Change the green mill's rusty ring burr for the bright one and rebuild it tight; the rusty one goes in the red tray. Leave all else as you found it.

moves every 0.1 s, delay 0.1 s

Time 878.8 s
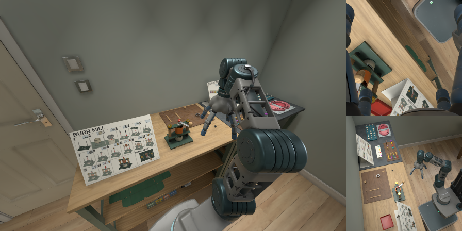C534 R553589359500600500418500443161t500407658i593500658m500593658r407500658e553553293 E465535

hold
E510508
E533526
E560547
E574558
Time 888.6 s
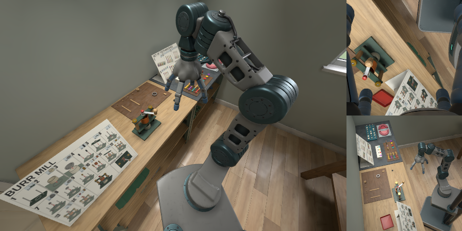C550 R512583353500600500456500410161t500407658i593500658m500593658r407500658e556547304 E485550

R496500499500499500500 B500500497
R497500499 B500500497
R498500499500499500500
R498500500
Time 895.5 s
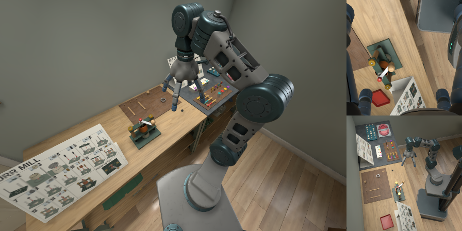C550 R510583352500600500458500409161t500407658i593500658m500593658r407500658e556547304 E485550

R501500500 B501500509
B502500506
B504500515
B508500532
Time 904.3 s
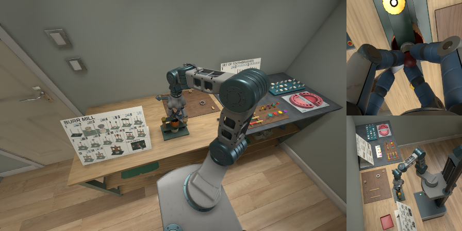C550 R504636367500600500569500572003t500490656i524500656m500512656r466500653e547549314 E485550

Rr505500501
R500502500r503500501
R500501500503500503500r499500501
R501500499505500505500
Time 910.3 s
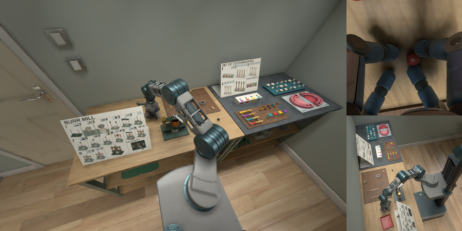C550 R459680401500600500570500572030t500473654i534500655m500521655r467500654e502582354 E485550

Rt500499504i505500503m500503503r500500503
Rm500501502
Ri500500501
Rt500500501m500500501
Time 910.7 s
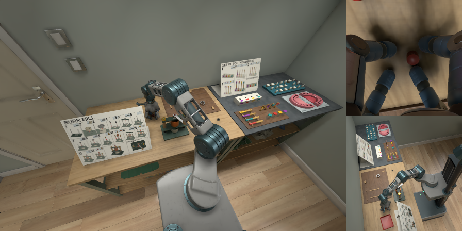C550 R459680401500600500570500572034t500472658i539500657m500524657r467500657e502582354 E485550

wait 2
R501500500
R501499500
Rt500499500i501500500m500501500r499500500
R500498500t500490499i508500500m500513499r492500500
R500490500t500487499i509500500m500517499r490500500
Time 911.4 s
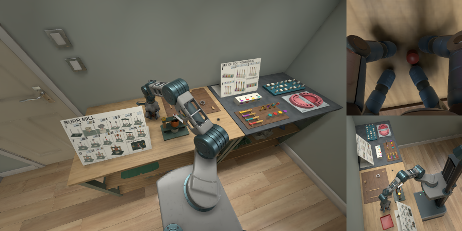C550 R460680401500600500570500572035t500471658i540500657m500525658r466500657e502581354 E485550

R500479500500499500500i504500500m500514500r494500501
R501466499501494501500i498500500m500507500
R502456498501489501500i494500500
R505451496501487500500
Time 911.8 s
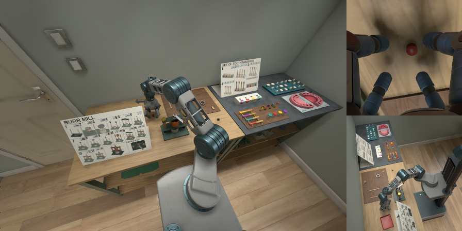C550 R460669401499600501565500576063t500459657i545500657m500540657r459500658e505575350 E485550

R508450493501486500500
R513451490501486501500i499500500e521479484
R519452486500486501500e525480483
R524457482500486500500
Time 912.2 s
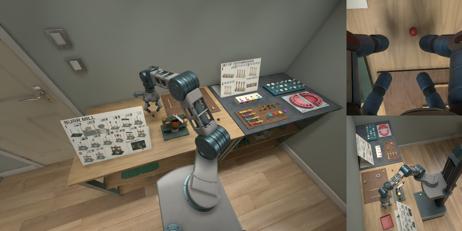C550 R464648398498600503549499587063t500459657i541500657m500541657r459500658e514565343 E485550

R527462478501485500500
R532468474501485500500
R537474472501486500500
R539481470501486500500
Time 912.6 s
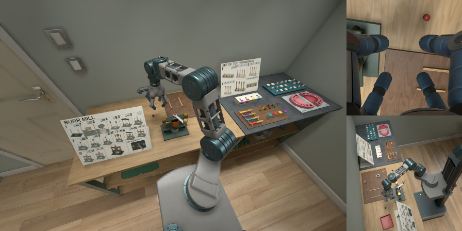C550 R475634390496600504531497595063t500459657i541500657m500541657r459500658e525558334 E485550

R540487468500486500500
R541492467500486500500
R540495469501486500500
R533498474501488500500
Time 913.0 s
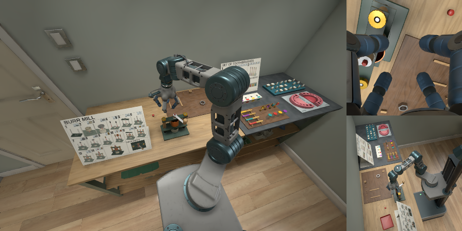C550 R493628375495600506509495599063t500459657i541500657m500541657r459500658e545549316 E485550

R524500481500492499500
R513501490499496499500
hold
hold
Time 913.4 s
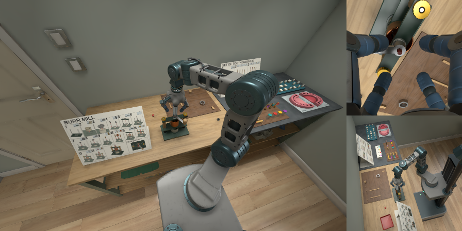C550 R502627369494600506499494600063t500459657i541500657m500541657r459500658e551548311 E485550

hold
hold
R499512501500501500500t500505500i494500500m500494500r507500500
R499524501500502500500t500511500i488500500m500488500r512500500
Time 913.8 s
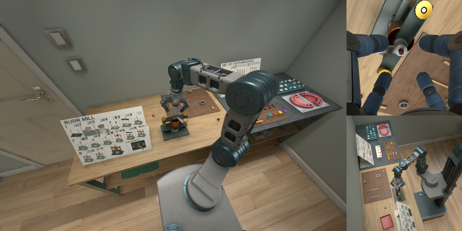C550 R502628369494600506499494600063t500459657i541500657m500541657r459500658e550548311 E485550

R500528501t500511500i489500500
R500523500t500505500i495500500m500495500
R500513500m500498500r503500499
Rt500507498i489500496m500489496r512500496
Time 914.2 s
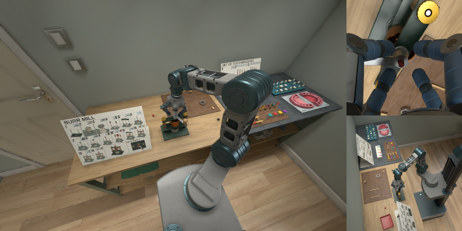C550 R502638369495600505500495600042t500469657i530500657m500530657r470500658e549549313 E485550

Rt500502500i498500500m500498500r501500500
Rt500506498i490500496m500490496r510500496
Rt500502501i499500502m500499502r501500502
Rm500499502
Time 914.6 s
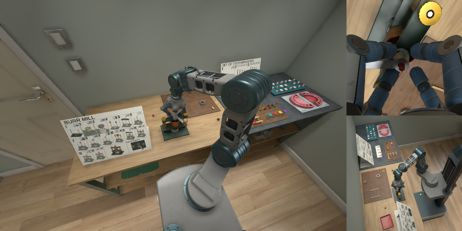C550 R502638369495600506500495600032t500473656i524500656m500524656r476500656e549549313 E485550

Rt500502501i500500502m500500502r495500502
Rt500504501i497500501m500496501
Rt500504500i495500500m500495500
Rt500499500i495500500m500495500
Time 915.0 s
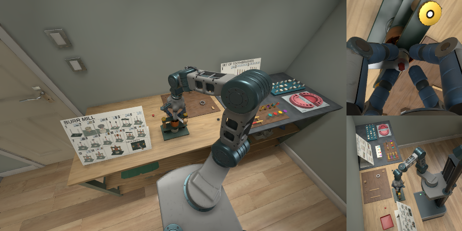C550 R502638369495600506500494600026t500477657i522500657m500522657r475500658e549549313 E485550

Rt500499500i495500500m500495500
Rt500499500i495500500m500495500
Ri495500500m500495500
Ri495500500m500499500
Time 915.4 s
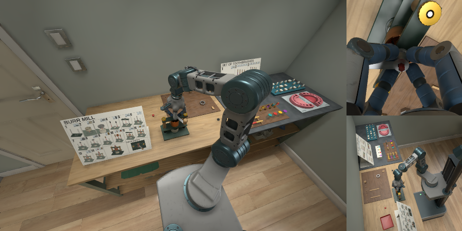C550 R502638369495600506500494600020t500477658i516500658m500516658r474500658e549549313 E485550

Rt500505498i493500497m500493497r507500498
Rt500514493i481500488m500480488r520500490
Rt500519490i473500481m500471481r528500485
Rt500521488i470500477m500468477r530500482
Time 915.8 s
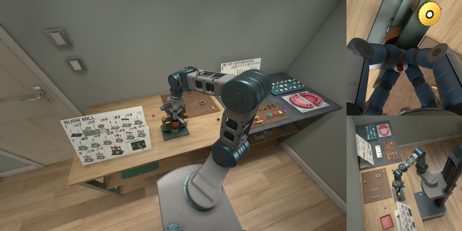C550 R502639369495600506500494600015t500479656i512500657m500513657r478500656e549549313 E485550

Ri471500479
Rt500523487i467500475m500466474r533500479
Rt500526485i464500471m500462470r536500475
Rt500528482i461500466m500459465r540500471
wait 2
Ri461500467
hold
R501498499498500499500
R500498500497500497500
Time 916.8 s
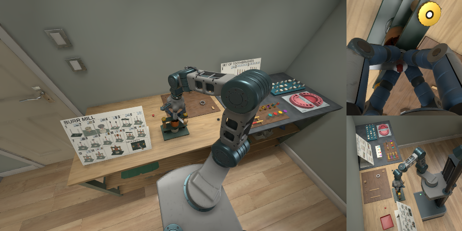C550 R502639369495600505500495600013t500480656i511500656m500512656r479500656e548549314 E485550

R500498500496500496500
R500497500496500496500t500526484i464500470m500462468r537500473
R501492500t500521488i470500478m500468476r531500480
R501488500t500520489i472500480m501470478r529500482
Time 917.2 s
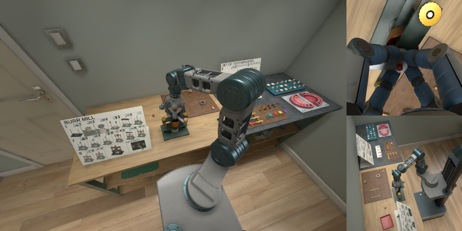C550 R502638369499600501500499600013t500480656i511500656m500512656r479500656e546550316 E485550

R501485499
R501485500t500523487i468500476m501466474r533500478
R500484500t500520489i472500480m501470478r529500482
R500483500m501470478
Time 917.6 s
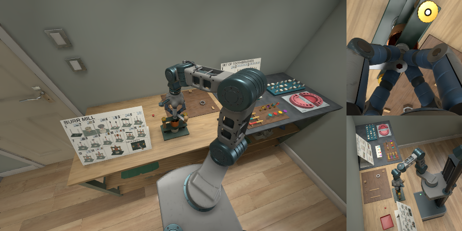C550 R502632369500600500500500600014t500480656i511500656m500512656r478500656e547549315 E485550

R500488500m501470478
Rt500522488i470500478m501468476r531500480
R500499500t500524486i467500474m501464472r535500476
Rt500527483i463500470m501461467r539500472
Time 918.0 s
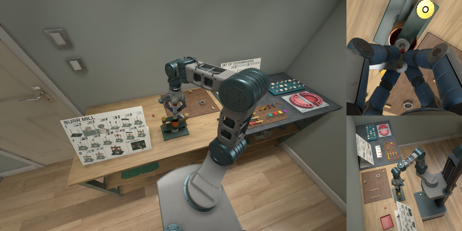C550 R502628369500600500500500600014t500480656i511500656m500512656r479500656e547549314 E485550

R502500500t500528482i462500468m501460465r540500470
R515500500m501460465
R531500500501500500500m501460465
R544503499501500501500
R549506499501500502500
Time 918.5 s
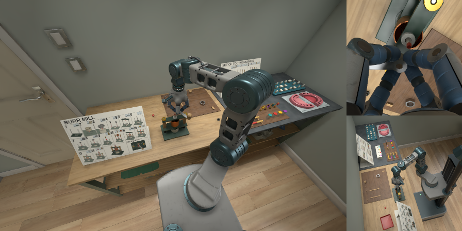C550 R510628369499600501500499600013t500480656i511500656m500512656r479500656e553548310 E485550

R550511500501500501500
R550516500501500501500
R547523500501500501500
R543529499501500501500
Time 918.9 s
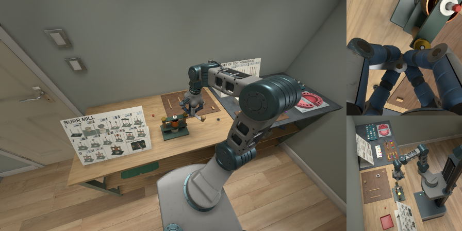C550 R531634369497600502500498600013t500480656i511500656m500512656r479500656e561548304 E485550

R536536499502499501500e512504500
R530541500
R524545499502500501500
R517548501
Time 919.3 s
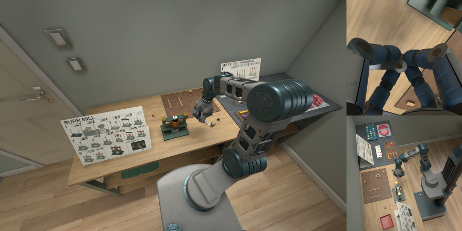C550 R545648369495600504499496600013t500480656i511500656m500512656r479500656e564549305 E485550

R512550500501500501500
R508549499502500501500
R503542500
R500533500501500500500
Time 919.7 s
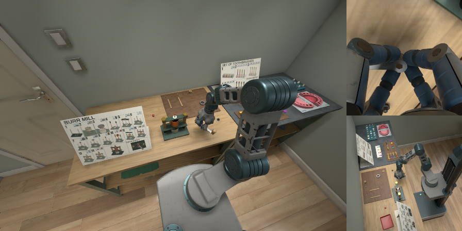C550 R551671369493600506499494600013t500480656i511500656m500512656r479500656e564554317 E485550

R499523500
R500515499i463500469m501460466r540500469
hold
R500501500
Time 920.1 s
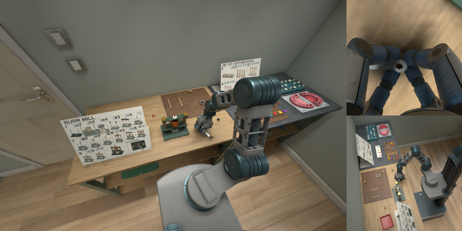C550 R551680369493600507499493600013t500480656i511500656m500512656r479500656e563557322 E485550

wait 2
Rt500515492i479500487m501477485r523500487
R499499500t500501500i501500500m500501500r501500500
Rt500498500i502500500m500502500r498500500
R500498500t500496500i504500500m500504500r496500500
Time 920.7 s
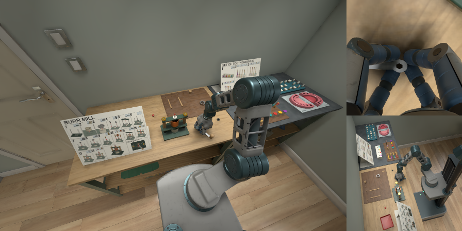C550 R551680369493600507499493600018t500478657i514500657m500514657r477500657e563557322 E485550

R500490500t500490500i516500500m500516500r490500500
R500479500500502500500t500476500i529500500m500530500r476500500
R498466500499511501500t500483501i524500501m500524501r482500501
R496456500498521501500t500492500m500514500r492500500
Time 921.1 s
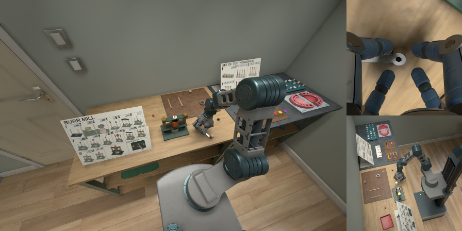C550 R551674369494600507502493600055t500461657i533500657m500534657r461500657e563555319 E485550

R493451500497527501500
R489450500496530500500r501500500
R482451499496530500500
R476453499497530500500t500500501i501500500
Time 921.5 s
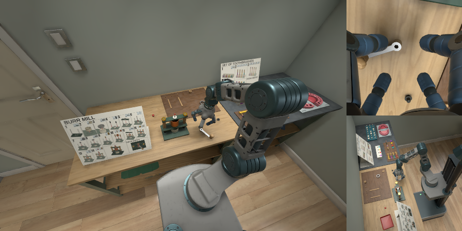C550 R546651368495600505545497589066t500458657i542500657m500542657r458500657e564549305 E485550

R469458498497530500500
R462464497497530500500
R456471497497530500500
R452477497497530500500
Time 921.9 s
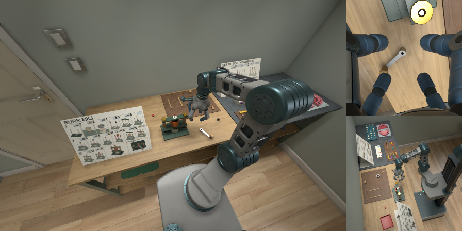C550 R531635367497600504579500561066t500458658i542500657m500543657r458500657e560547302 E485550

R449484497497530500500
R447489497498529500500e483502518
R447494496498529500500
R448498495498530500500
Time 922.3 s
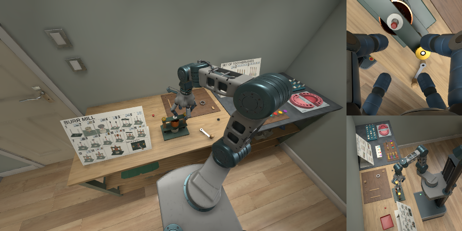C550 R509629366499600502598501522066t500458658i542500657m500543657r458500657e553548309 E485550

R448500496499529500500
R450500497499528500500
R460500497499523500500
R470500498499517500500
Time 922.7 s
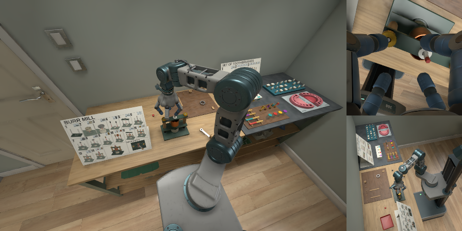C550 R489629364500600500599500483066t500458658i542500657m500543657r458500657e541549316 E485550

R484500499500509500500
R495500499
hold
hold
